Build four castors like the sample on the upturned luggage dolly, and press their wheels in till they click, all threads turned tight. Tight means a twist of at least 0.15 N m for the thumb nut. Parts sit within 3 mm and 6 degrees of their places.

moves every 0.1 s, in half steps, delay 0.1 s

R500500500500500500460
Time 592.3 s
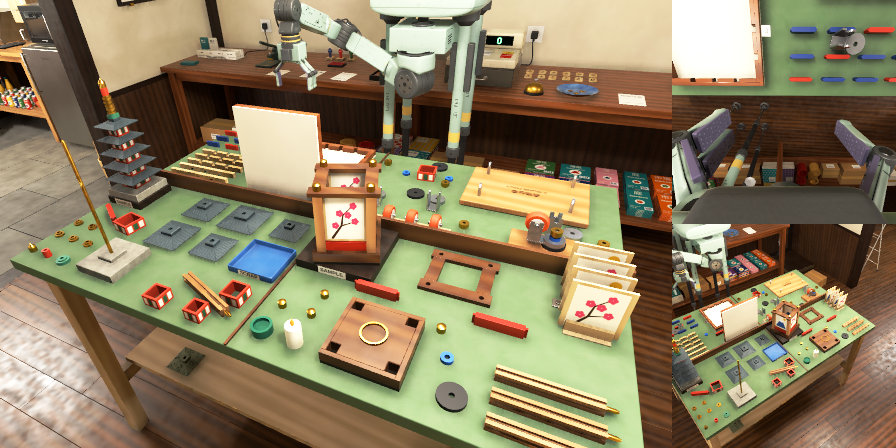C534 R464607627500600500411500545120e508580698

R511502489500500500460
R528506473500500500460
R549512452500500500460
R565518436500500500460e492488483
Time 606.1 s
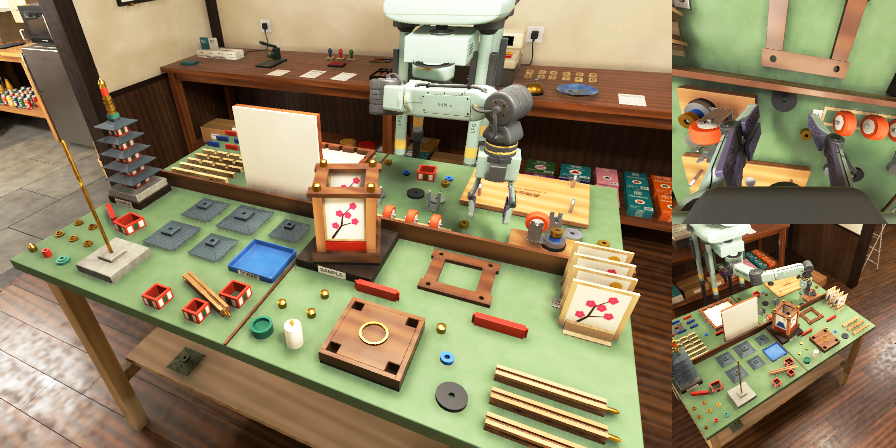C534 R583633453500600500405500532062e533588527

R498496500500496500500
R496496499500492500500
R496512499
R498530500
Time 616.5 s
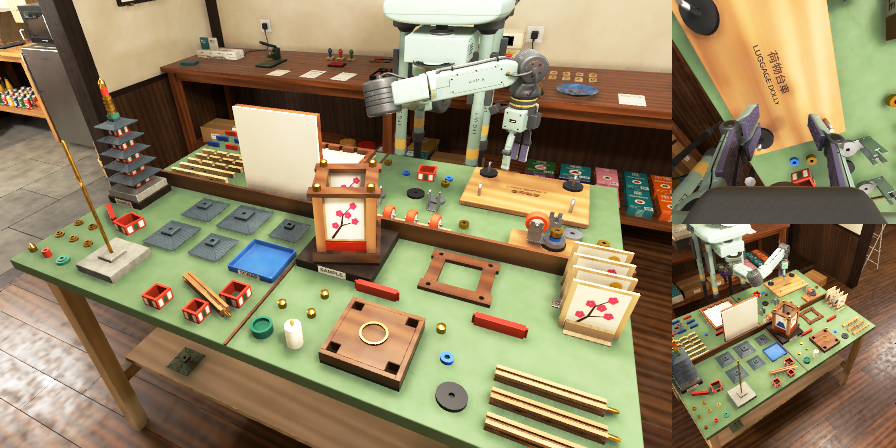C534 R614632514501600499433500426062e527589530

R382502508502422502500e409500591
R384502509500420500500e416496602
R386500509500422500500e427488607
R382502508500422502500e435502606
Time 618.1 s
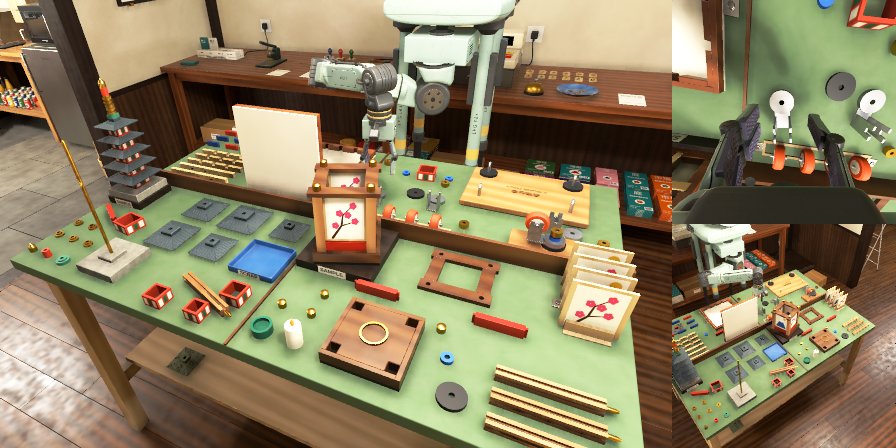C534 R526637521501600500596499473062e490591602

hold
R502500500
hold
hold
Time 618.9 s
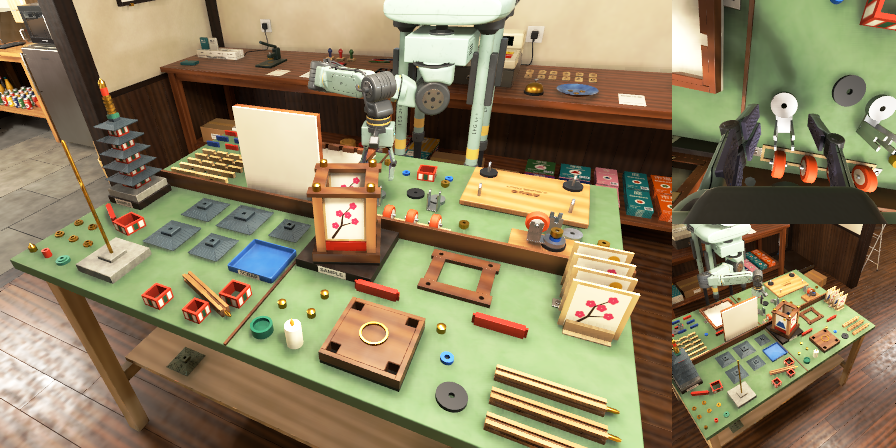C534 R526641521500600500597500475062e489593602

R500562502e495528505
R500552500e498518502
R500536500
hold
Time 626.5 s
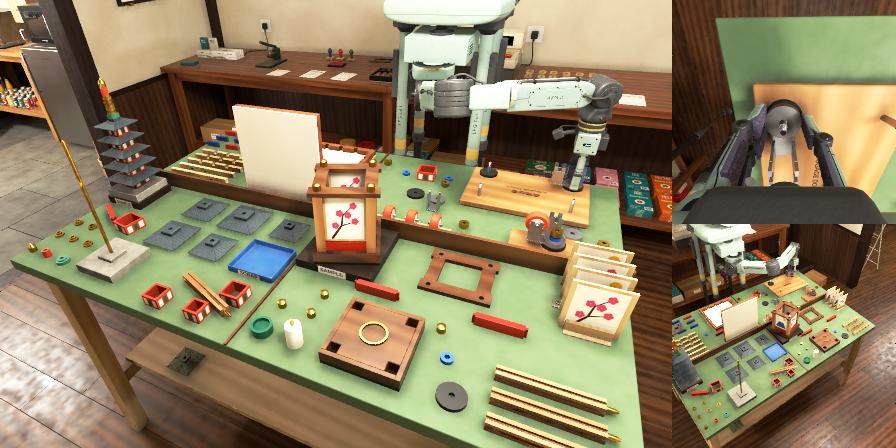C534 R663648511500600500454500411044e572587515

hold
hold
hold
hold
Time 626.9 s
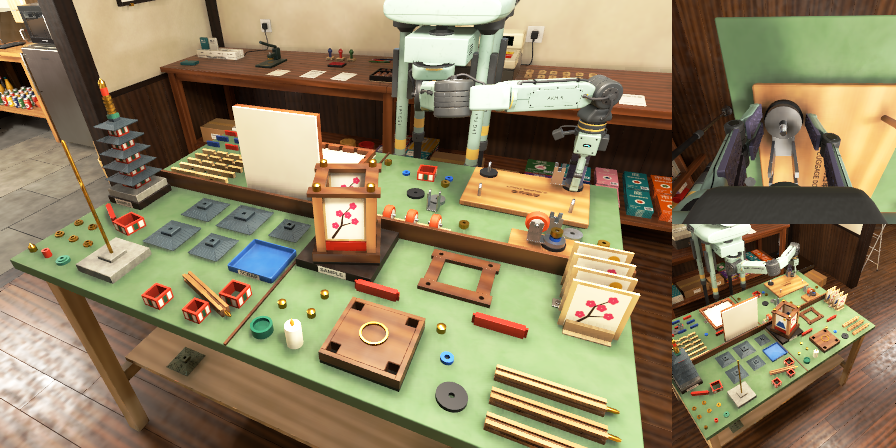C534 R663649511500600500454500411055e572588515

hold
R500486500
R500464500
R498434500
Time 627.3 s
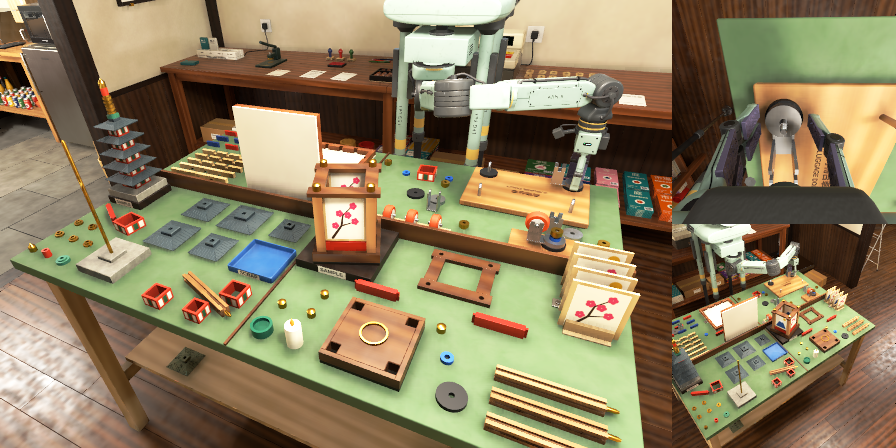C534 R663647511500600500454500411062e572587515

R492408501e496458514
R473408503e480454517
R447430505e453466518
R420462508e425486516
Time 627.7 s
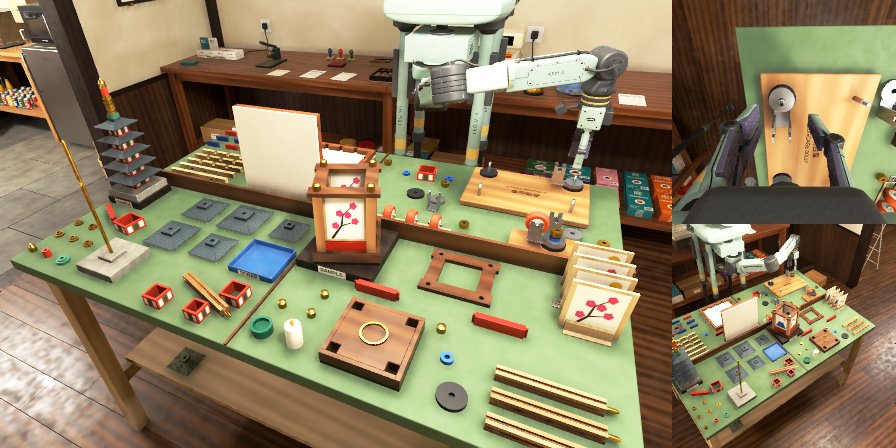C534 R659630511500600499454500411062e571580517

R398482509e402496521
R388498511e394504526
R383504515e389510534
R385504515e392514540
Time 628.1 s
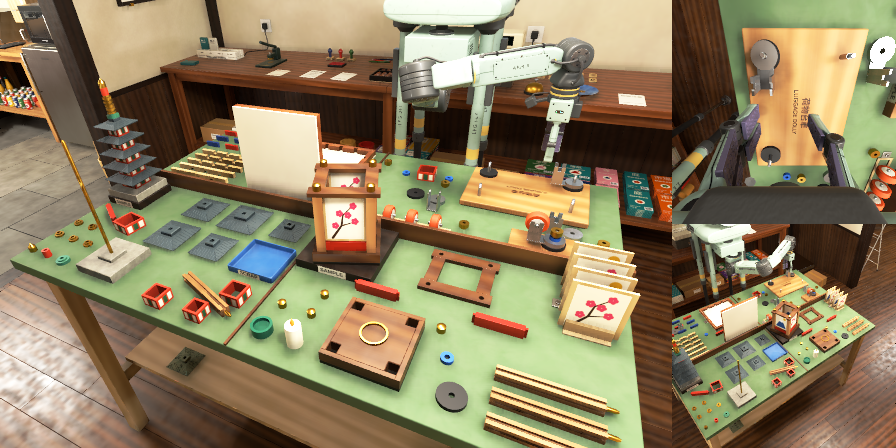C534 R638626513501600499454500411062e552578522

R383504517e393522546
R381506518e394526554
R383506519e399524563
R384506519502498502500e404528568
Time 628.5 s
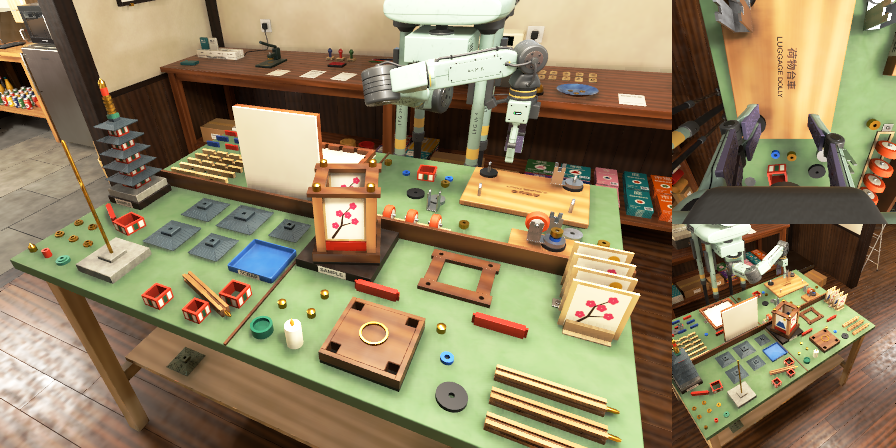C534 R614627517501600499454500411062e529582531

R384504519e408514585
R384504521e412502601
R382504523e417506610
R384504523e426500619
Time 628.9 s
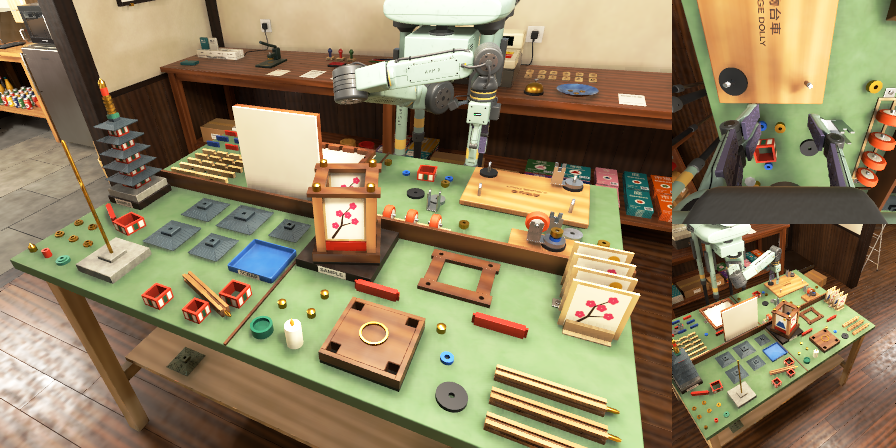C534 R590628521500600499455500411062e509586549

R384506523e437502623
R386504525e448496630
R385504527e459504628
R383504527e472496632
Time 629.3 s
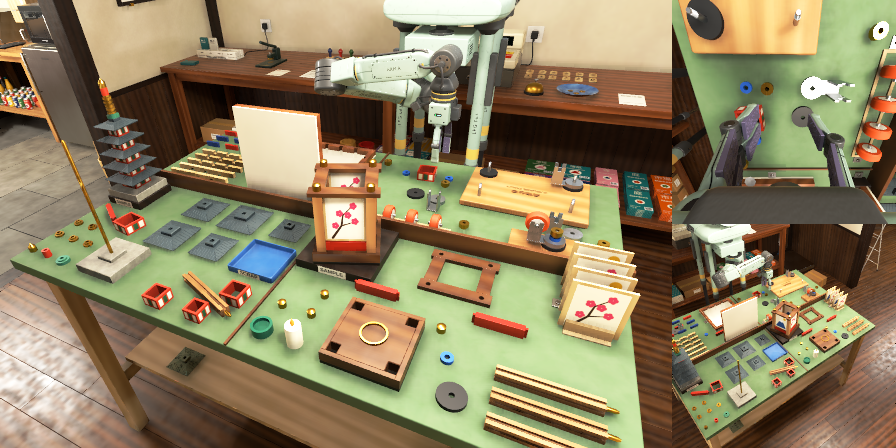C534 R566628526500600500455500411062e495587575

R385504527e481502625
R387504527e494494620
R385504529e501500613
R387504529e510492606
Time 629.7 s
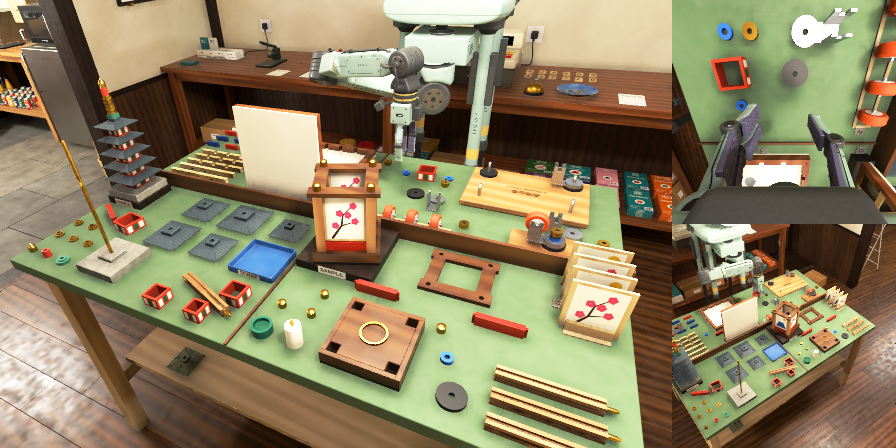C534 R545629531500600500455500411062e491587601

R387504529e512502592
R389502532e512510578
R389504534500498500500e519498573
R387504533e520496565
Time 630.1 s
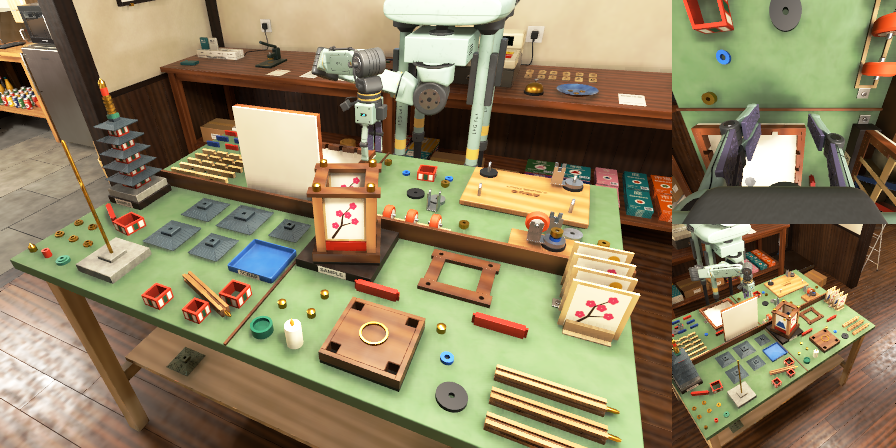C534 R519630538501600500455500411062e493588621

R386504535e515508552
R388504536e516502545
R388504538e519486537
R392502536e514492528
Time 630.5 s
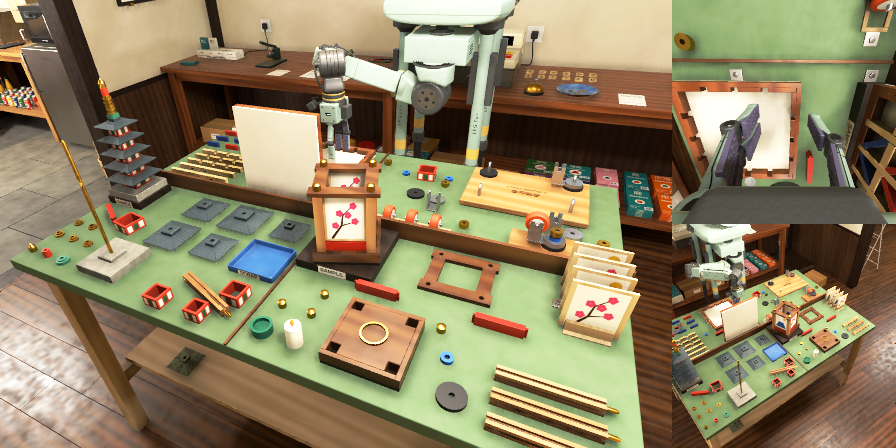C534 R498631545501600500455500410062e497588633

R390502536e506508519
R390504538e500516512
R390504540e499512506
R390506540e498512502
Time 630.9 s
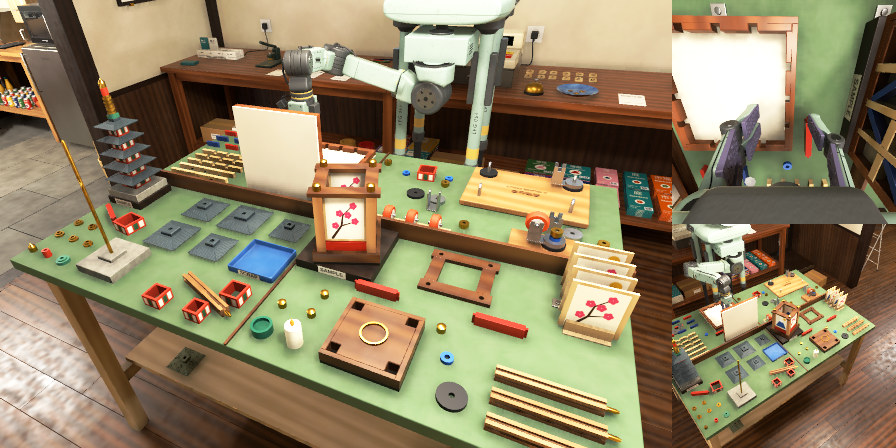C534 R472631554501600500455500410062e499589638

R392504540e495508493
R391504542e492508487
R391504542e489510480
R398510539e489510478
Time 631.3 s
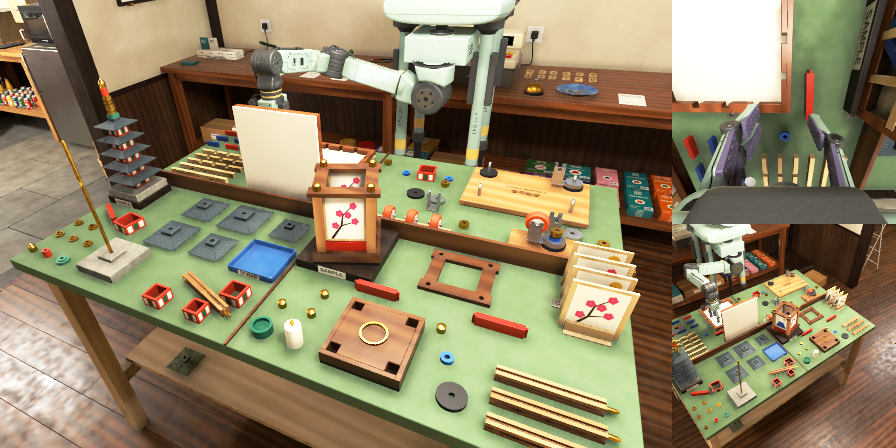C534 R450632563501600500455500410062e498591637

R409518534e489508476
R432528525e490514483
R462536513
R484532502
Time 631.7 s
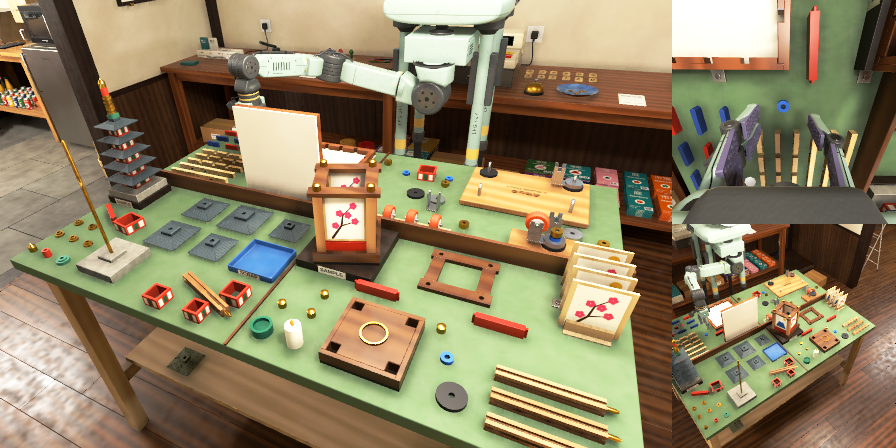C534 R433636571501600500455500411062e495593633

R496518497
hold
R500500498500498502500
hold
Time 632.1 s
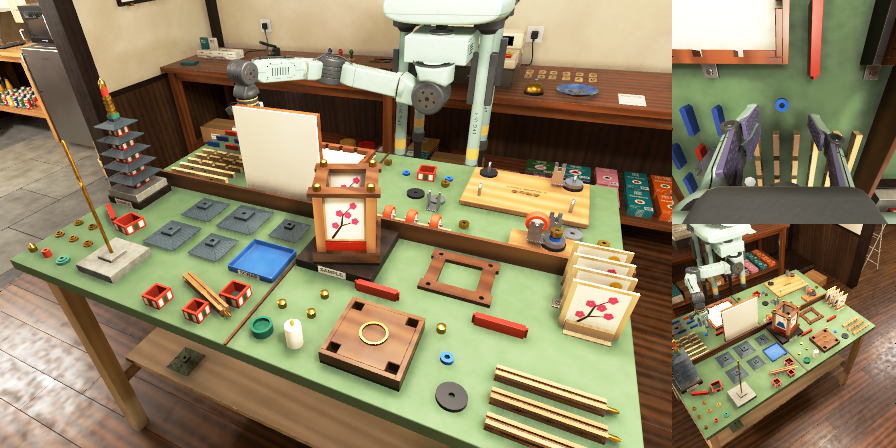C534 R432640571501600500455500410062e495596633

hold
hold
R502522502500502500472
R503544506
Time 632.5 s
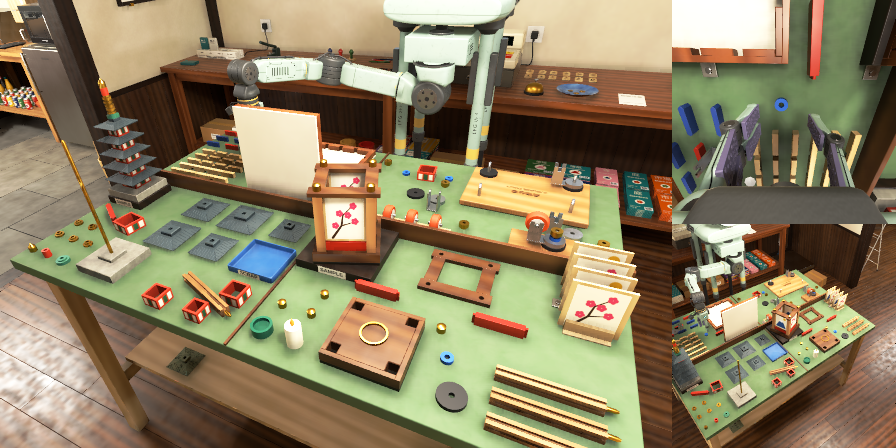C534 R432640570500600500456500410062e495596633

R503562504
R500562502e499526508
R500552500
R500532500
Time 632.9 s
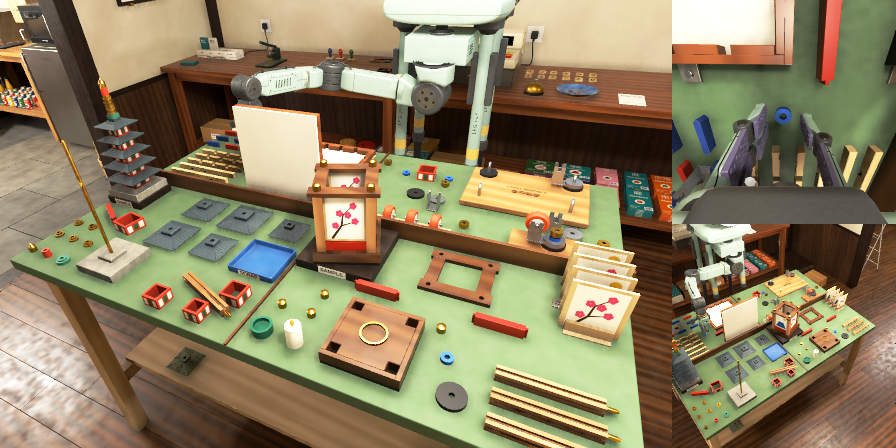C534 R432652571500600500455500410038e495602635

R500516500
hold
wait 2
R500500500500500500482
hold
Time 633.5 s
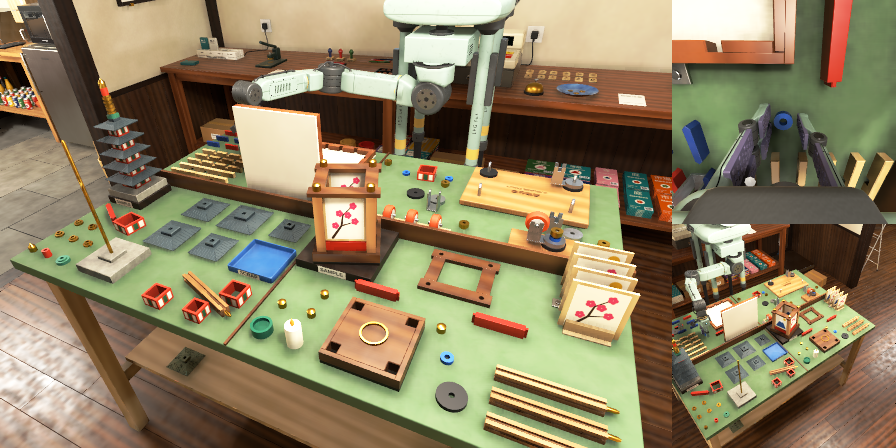C534 R432655571500600500455500410034e495604636

hold
hold
hold
hold
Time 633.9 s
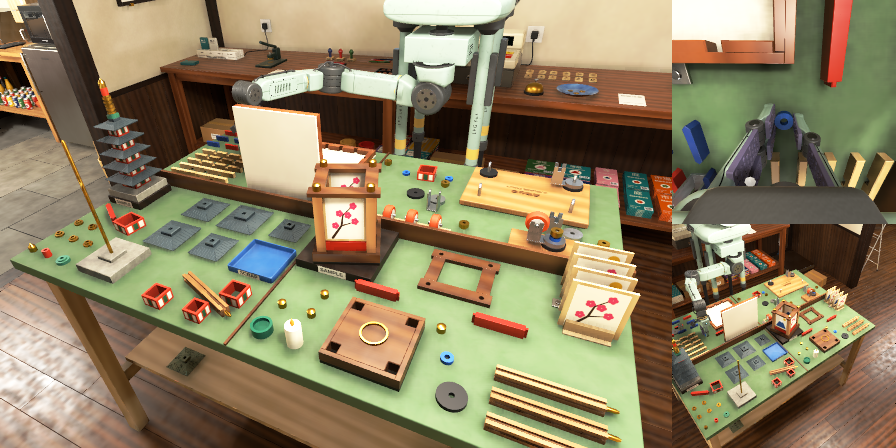C534 R432655571500600500455500410022e495604636

R500500500500500500492
hold
R500488500
R500464500
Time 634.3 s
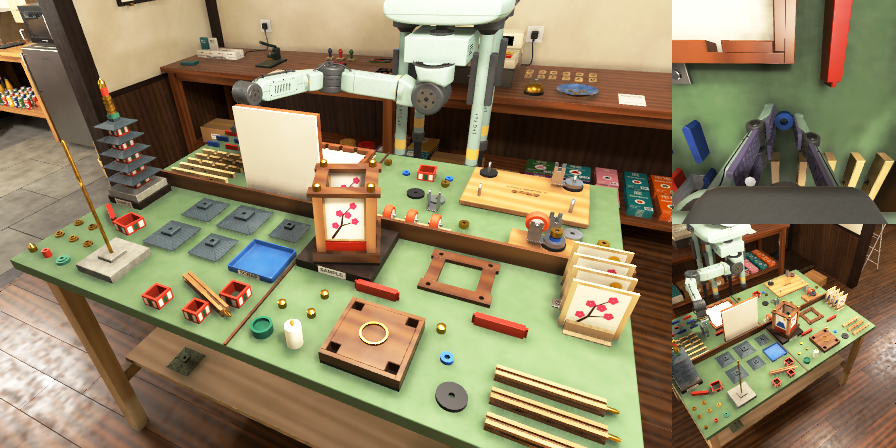C534 R432655571500600500455500410021e495604636

R500434500
R500410500e500454486
R511410495e504448488
R530426486e506458497
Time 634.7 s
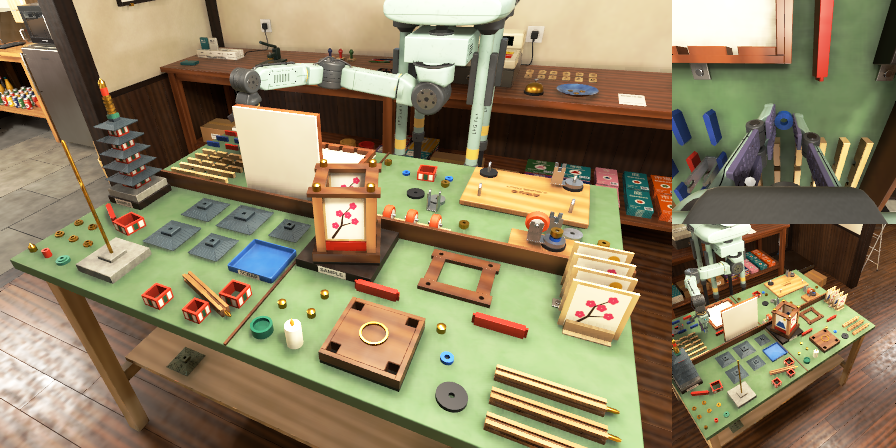C534 R432643571500600500455500411021e495598635

R558454475e509474509
R583476465e510486517
R598492459e510494519
R605498455500500498500e508494515
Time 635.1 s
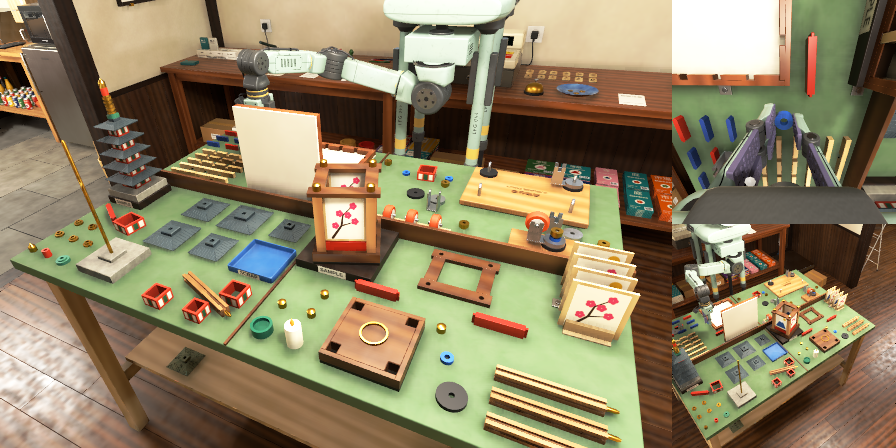C534 R443632567499600500455500410021e497592636

R605498455e507492509
R609498456e504492503
R609498458e502490498
R611498456e501488494
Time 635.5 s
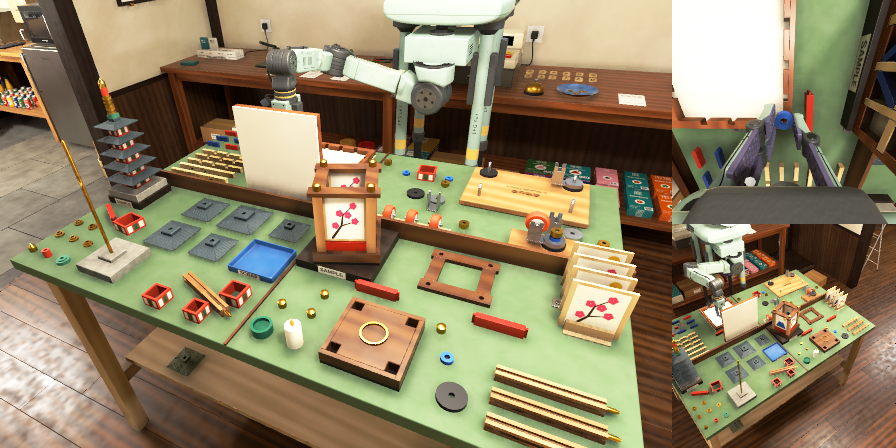C534 R465631557499600500455500410021e499590639

R607498458e498488488
R606498460e496484481
R610496460e495482475
R612496460e494480469
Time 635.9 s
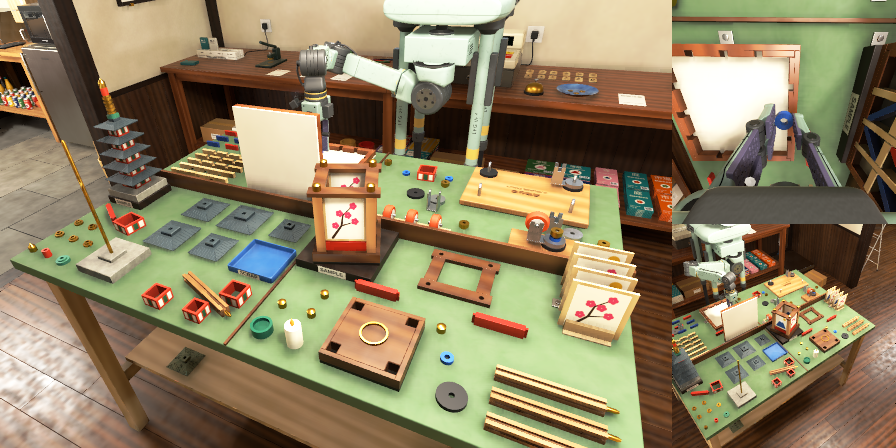C534 R487631549499600500455500411021e499587637

R608498462500502498500e493478465
R610498462e492476457
R610498464e494472451
R609496466e495470445
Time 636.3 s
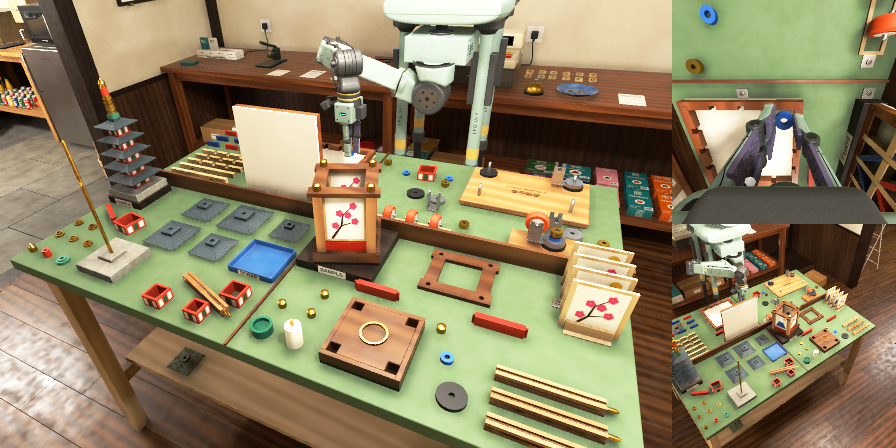C534 R510630541499600501455500411021e497581629

R609496466e487490434
R612496464e480502421
R611498466e488496412
R613496467e489500400
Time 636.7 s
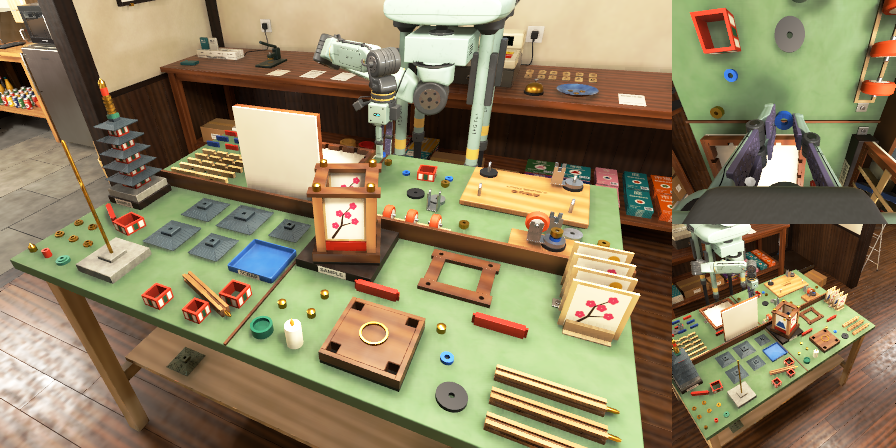C534 R530630535499600501455500411021e495578615

R613496469e496500393
R613498471e502508381
R611498472e511500384
R611496472e520506378
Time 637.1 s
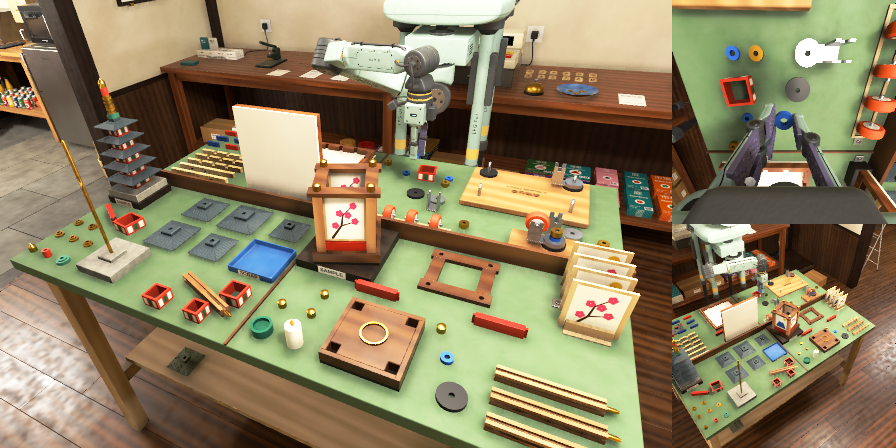C534 R556629528499600501455500411021e495577593

R613496473e534498377
R610498474e543506377
R614496475e554500380
R614496475e564512379
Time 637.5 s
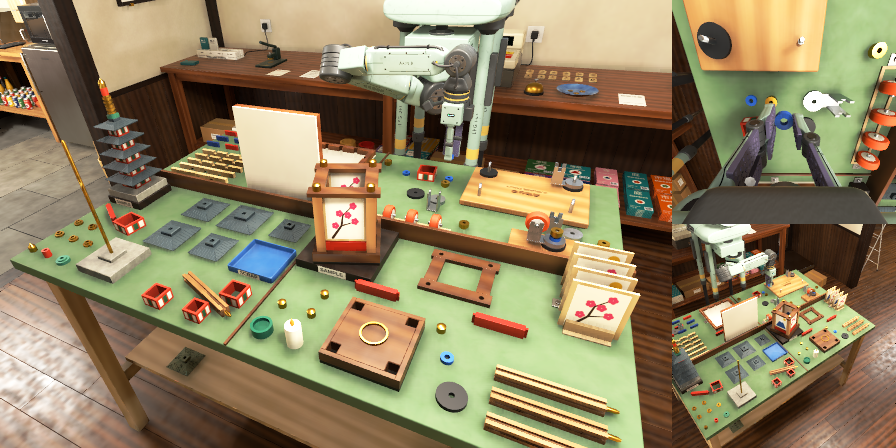C534 R579628523499600501455500411021e502577567

R614496479e575502393
R614498479e583492404
R612496479e587504409
R612496479e592508415
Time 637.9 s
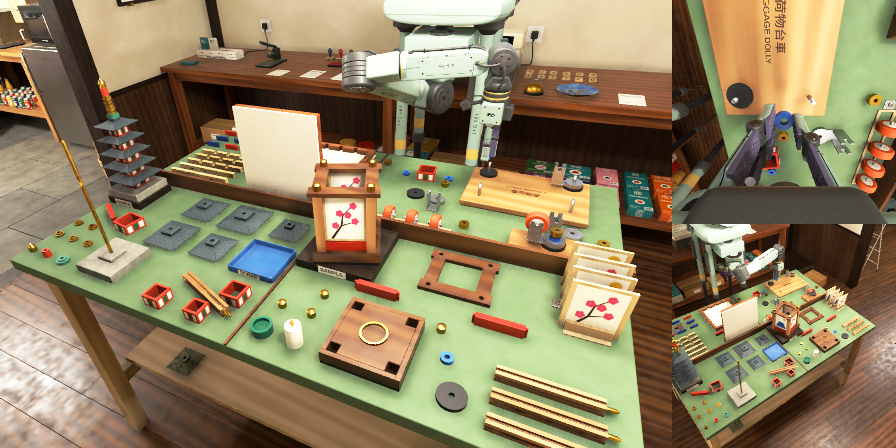C534 R603627518499600501455500411021e518576544

R614498481e598494430
R613496483e601502435
R613496483e603518437
R611498483
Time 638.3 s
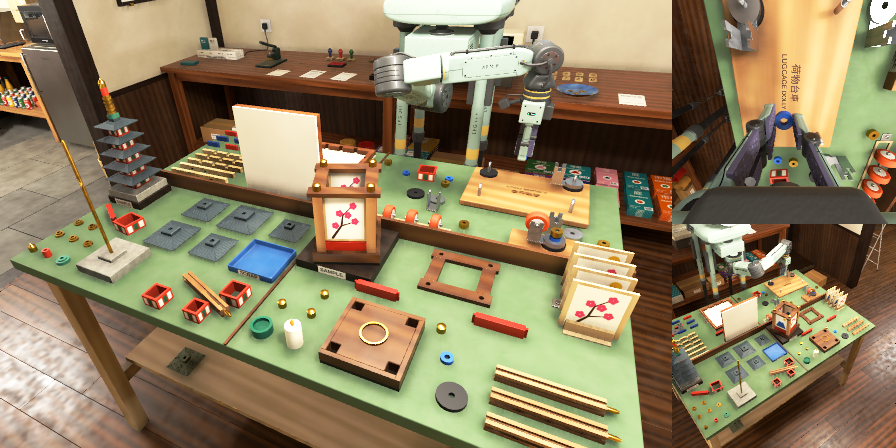C534 R627626514499600501455500411021e539577528

R611498485
R613498487
R603502487498502498500e595494484
R582508489
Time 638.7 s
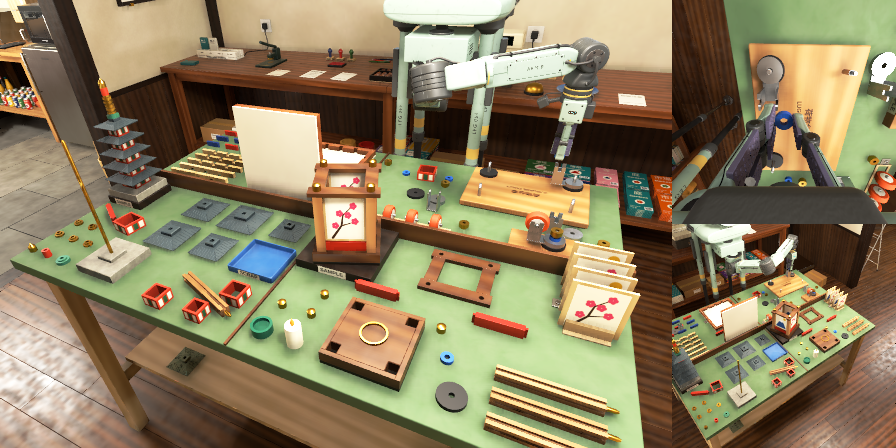C534 R651626511499600501455500411021e562579519

R554518491
R525530493
R506530497
hold
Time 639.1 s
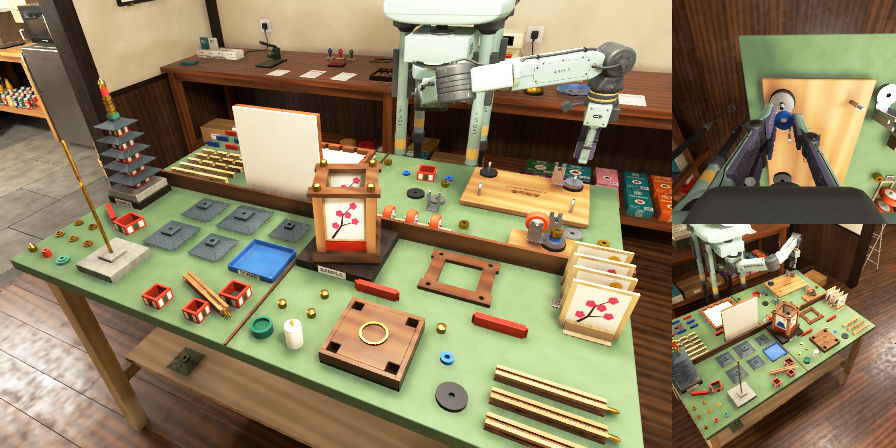C534 R663630509500600500454500411021e574580517

R498504500
hold
hold
hold
hold
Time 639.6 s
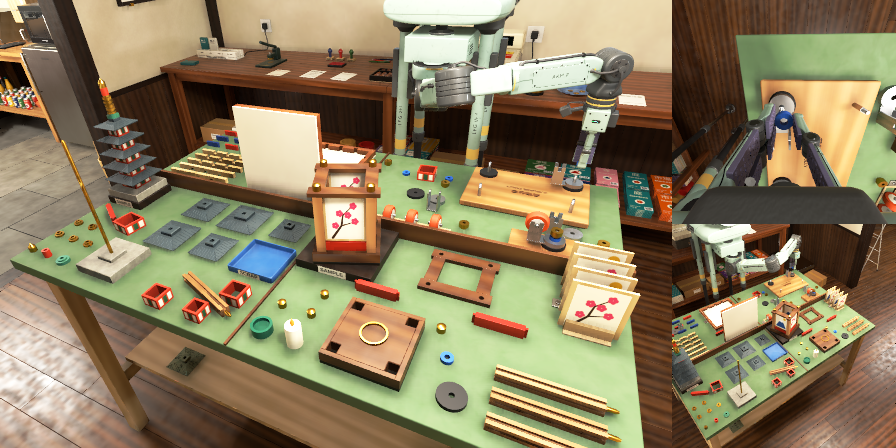C534 R663632509500600500454500411021e573581516

hold
R497516504500498500500
R497532510
R497538508e496508497
R499532504e498506498
R500526500
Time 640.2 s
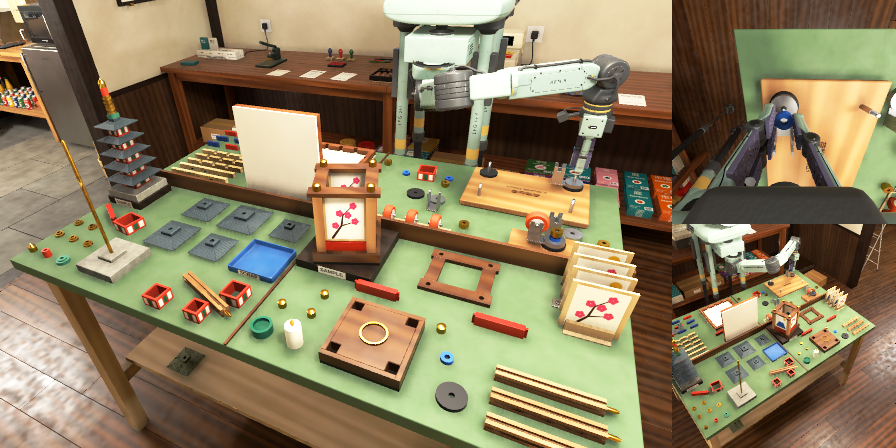C534 R663637511500600500455500411021e573583516

R500524500
R498522500
R498522500
R500520500
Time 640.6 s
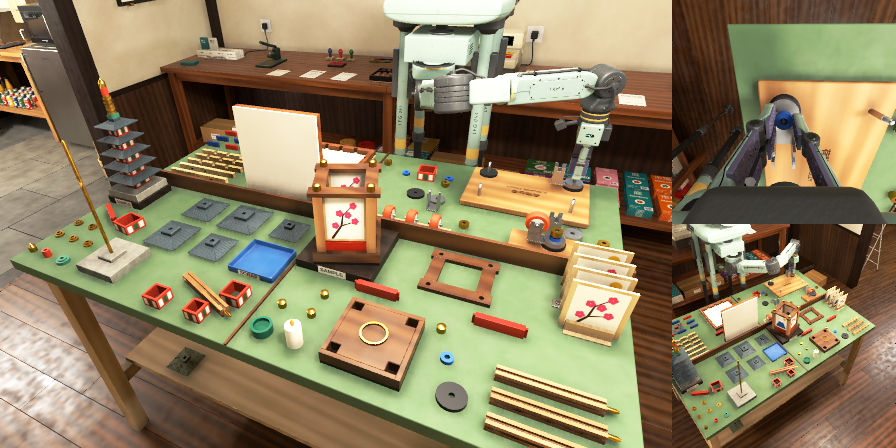C534 R663642511500600500455500411021e572585515

R500520500
hold
hold
R502518500500500502500
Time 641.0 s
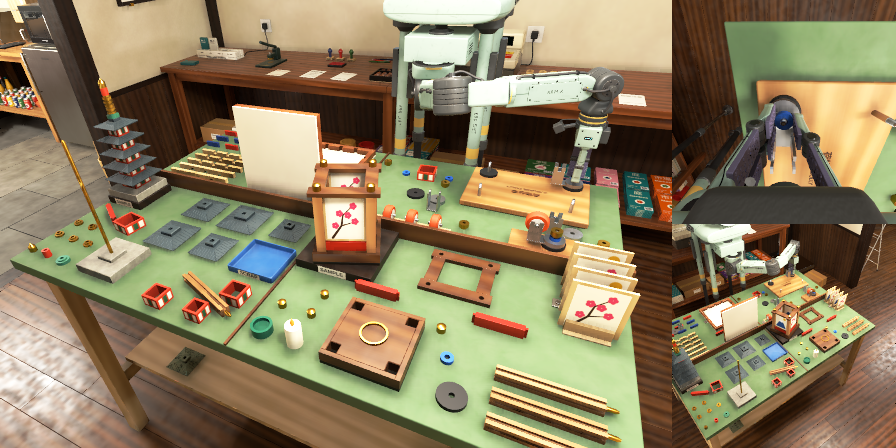C534 R662644511501600500455500411021e572586515

hold
hold
R502506500
R502498500
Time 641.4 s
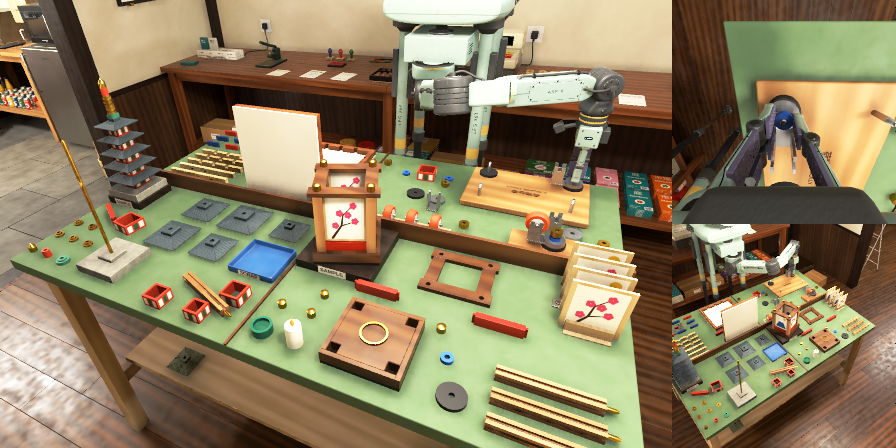C534 R662644511500600499455499411021e572586515

R502496500
hold
R500504500
R500510500
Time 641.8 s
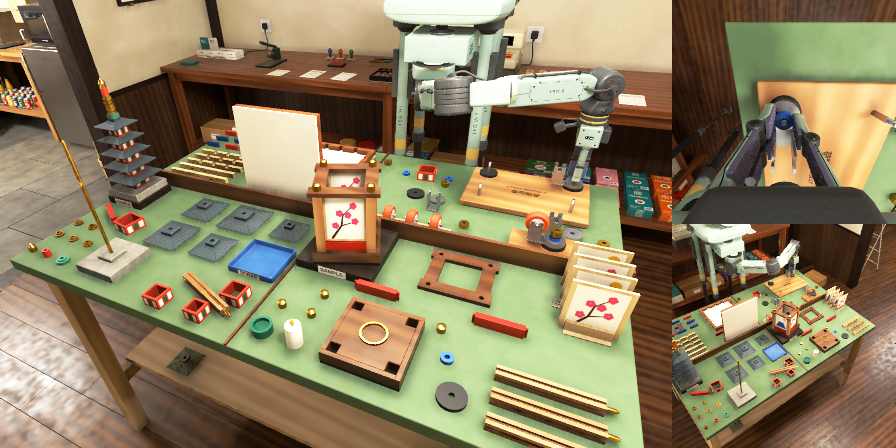C534 R663643511500600500455500411021e573586515

hold
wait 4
R500502500
R498496500
hold
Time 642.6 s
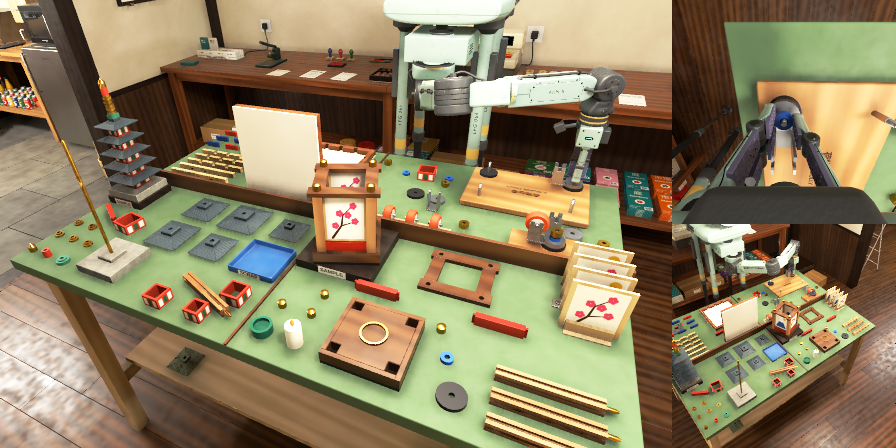C534 R663644511500600500455500411021e573586515

R500498500
R500506500
R500510500e500500500
R500508500e500496502
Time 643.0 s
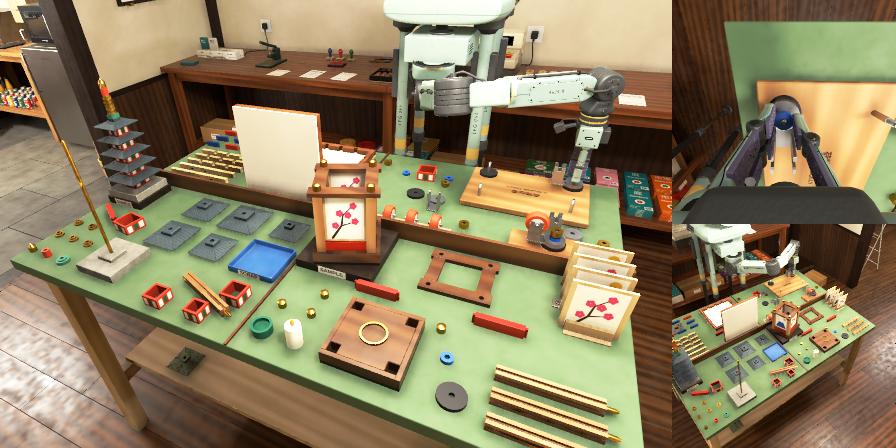C534 R663644511500600500455500411021e572586515

hold
hold
hold
R500506500
R500510500
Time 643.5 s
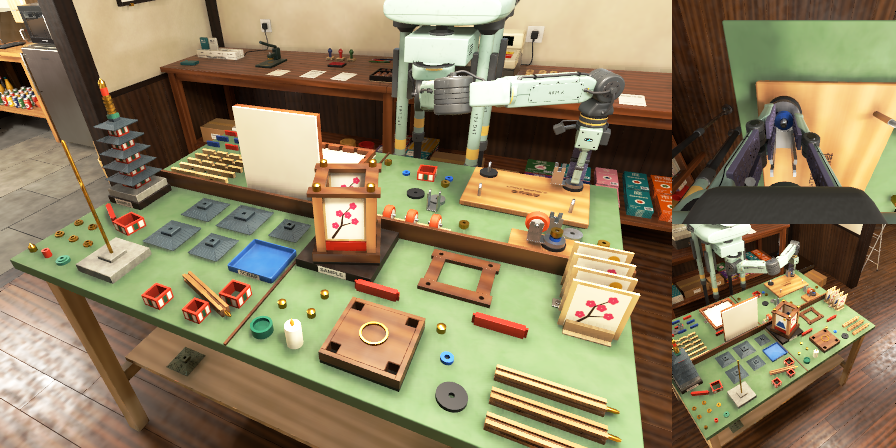C534 R663645511500600500455500411021e572586515

hold
hold
hold
R500502500500500500540
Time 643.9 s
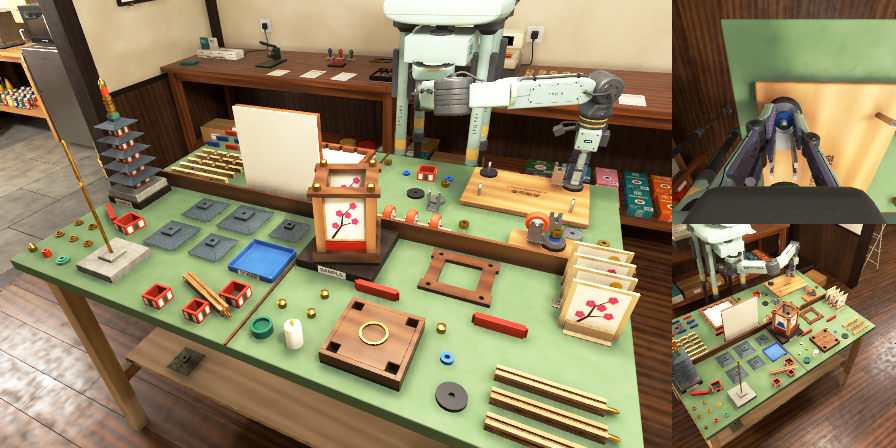C534 R663646511500600500455500411021e572586515

hold
hold
hold
hold
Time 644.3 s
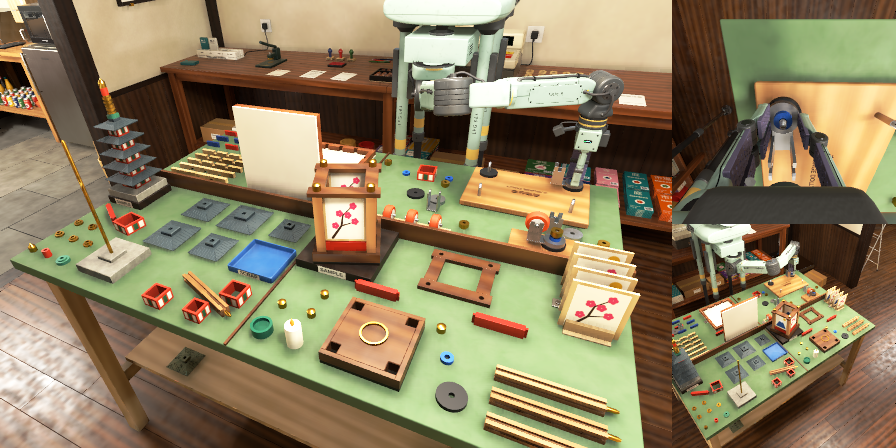C534 R663646511500600500455500411040e572586515

hold
hold
hold
R500488500
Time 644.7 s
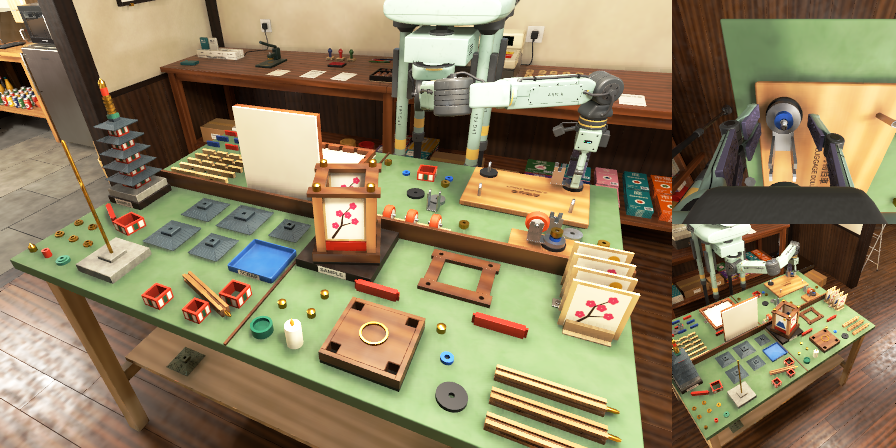C534 R663646511500600500455500411062e572587515

R500464500
R494436499
R484416498e488460515
R462420499e470460516
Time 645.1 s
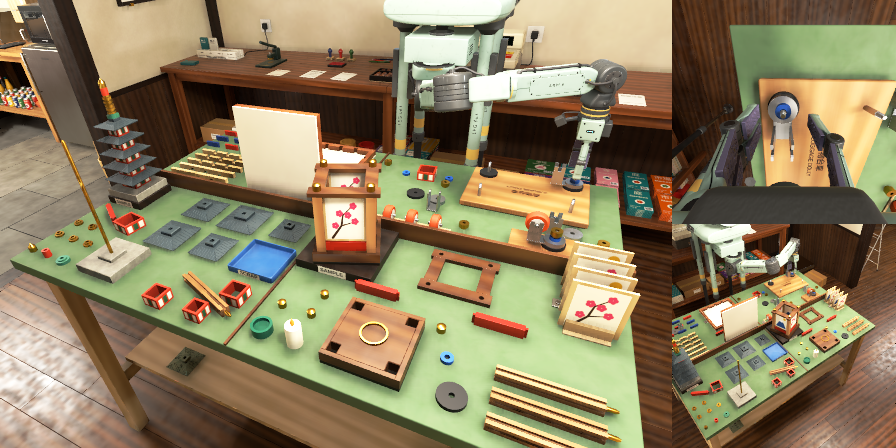C534 R662637511500600500455500411061e572584516

R436444497e441474516
R409472498502502500500e417492517
R395490498e402504521
R385498499e393506530
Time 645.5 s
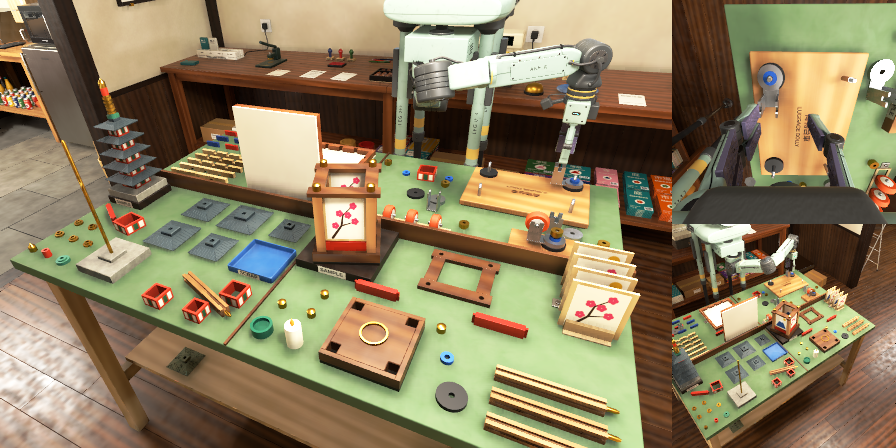C534 R647626510500600500454500411061e561578519

R387502503e392510536
R386504505e398514541
R386504505500502502500e401516547
R386504507e402522554
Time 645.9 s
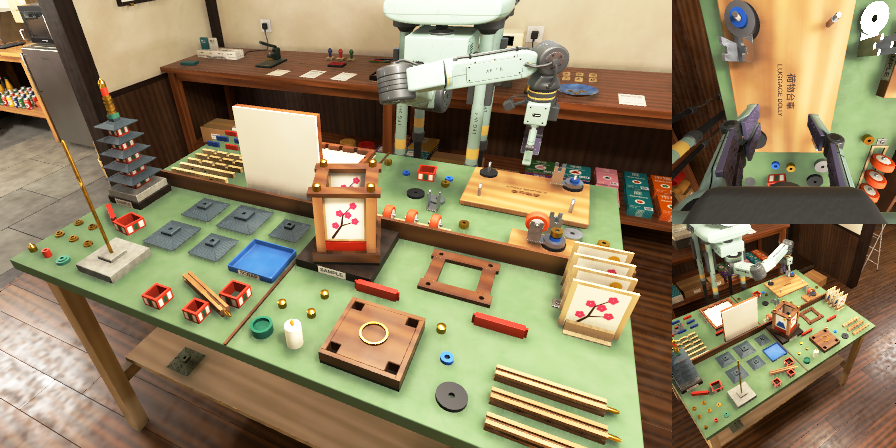C534 R623627511501600500454500411061e538580527

R386504511e405526560
R385504513e410526567
R387504515502502500500e415522575
R389504517e419500594
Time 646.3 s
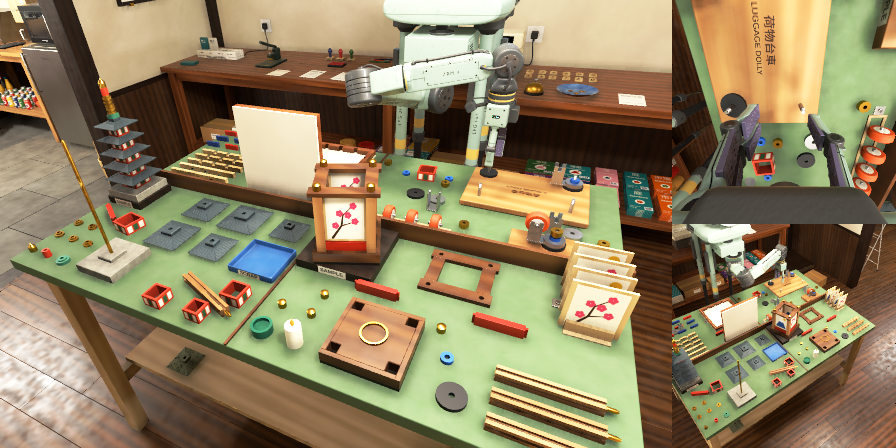C534 R599627513501600499453500412061e518585539

R386506519e426500601
R386504521e435496608
R390504524502502502500e443496611
R387502527e451502612
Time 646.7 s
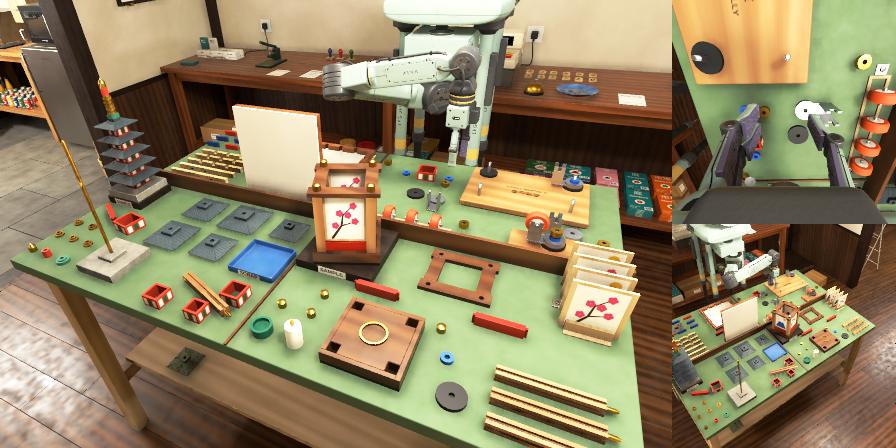C534 R576628517501600500452500412061e502587560

R391502530e460498618
R391504530500502500500e468504617
R389504534e478500620
R392504536e489500616
